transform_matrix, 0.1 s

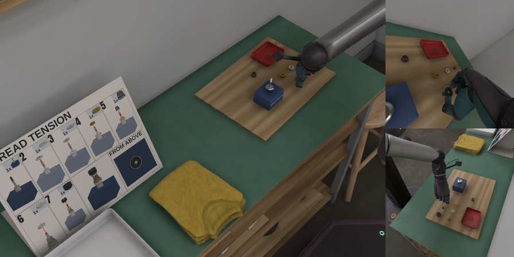R 520 -104 32, 0 0 -100, 57 -82 0, 9, tips 18 29 107, 18 63 109, 7 44 68, -10 40 61, -21 40 55. Base. Camera -57 991 1186, 45 -46 -76, -72 -69 0
matrix: 0.824 0.566 0.003 0.520 0.566 -0.824 0.000 -0.104 0.003 0.001 -1.000 0.032; gripper: 0.009; thumb: 0.018 0.029 0.107; index: 0.018 0.063 0.109; middle: 0.007 0.044 0.068; ring: -0.010 0.040 0.061; little: -0.021 0.040 0.055
base: 0.000 0.000 0.000

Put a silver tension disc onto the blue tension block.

matrix: 0.824 0.567 0.002 0.523 0.567 -0.824 0.001 -0.092 0.002 0.000 -1.000 0.067; gripper: 0.000; thumb: 0.018 0.033 0.104; index: 0.019 0.055 0.104; middle: 0.007 0.044 0.066; ring: -0.010 0.041 0.058; little: -0.021 0.040 0.054
